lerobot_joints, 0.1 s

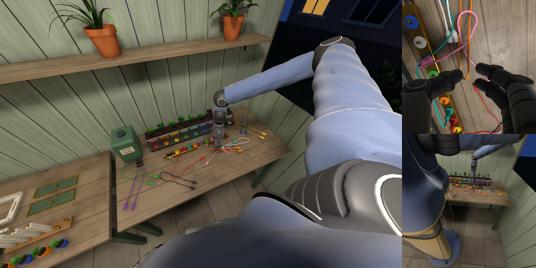R joints 99 54 -128 115 -60 -8 -16, 619 -367 980, -1 0 -100, -96 29 0, 20, tips 0 -22 176, 15 21 178, -15 21 178. Torso joints 922. Base. Camera 129 -38 1735, 61 -26 -75, -40 -92 0
{"j1.pos": 98.9, "j2.pos": 54.1, "j3.pos": -128.1, "j4.pos": 115.5, "j5.pos": -60.1, "j6.pos": -8.1, "j7.pos": -15.7, "grip.pos": 13, "thumb_x.pos": 0.0, "thumb_y.pos": -22.0, "thumb_z.pos": 176.3, "index_x.pos": 15.2, "index_y.pos": 20.6, "index_z.pos": 177.9, "middle_x.pos": -15.2, "middle_y.pos": 21.2, "middle_z.pos": 178.2, "t1.pos": 922.2, "forward.pos": 0.0, "left.pos": 0.0, "turn_left.pos": 0.0}

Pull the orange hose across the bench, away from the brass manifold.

{"j1.pos": 93.9, "j2.pos": 55.1, "j3.pos": -123.3, "j4.pos": 113.9, "j5.pos": -61.8, "j6.pos": -9.8, "j7.pos": -20.4, "grip.pos": 14, "thumb_x.pos": 0.0, "thumb_y.pos": -23.2, "thumb_z.pos": 176.5, "index_x.pos": 15.2, "index_y.pos": 21.5, "index_z.pos": 178.2, "middle_x.pos": -15.2, "middle_y.pos": 21.3, "middle_z.pos": 177.9, "t1.pos": 928.3, "forward.pos": 0.0, "left.pos": 0.1, "turn_left.pos": 0.0}
